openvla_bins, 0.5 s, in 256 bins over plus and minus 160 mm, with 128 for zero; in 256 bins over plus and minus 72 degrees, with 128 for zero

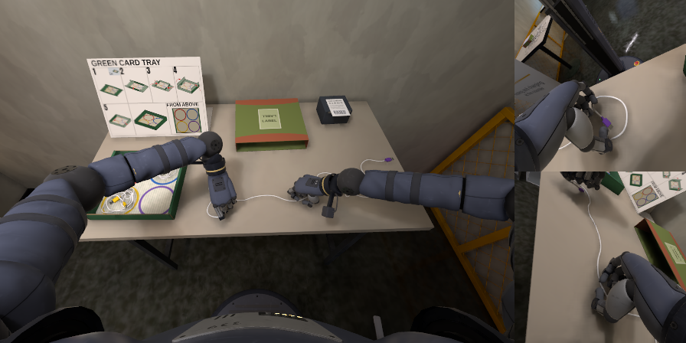R 151 105 740, -1 58 81, -85 -44 31, 2, tips 18 34 106, 18 59 107, 6 43 74, -10 40 66, -21 39 59. L -123 117 708, -2 55 84, -29 -80 52, 29, tips 16 -16 107, 16 -78 107, 6 -44 74, -9 -41 66, -21 -39 60. Base. Head 0 54. Camera 1460, 0 -58 -81

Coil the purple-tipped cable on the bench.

128 128 128 128 127 127 14 128 128 128 128 129 128 128 128 128 128 128 128 128 128 128 128 126 133 128 141 146 78 128 128 128 128 128 128 128 128 128 128 128 128 128 128 128 128 128 128 128 128
